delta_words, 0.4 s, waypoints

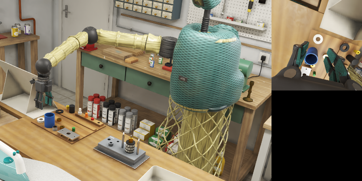R -445 914 1826, 0 100 0, 56 0 83, 60. Camera 1042, 4 39 92, 100 -9 0

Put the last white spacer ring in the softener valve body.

R left 4 down 100 away 2 tipaway 0
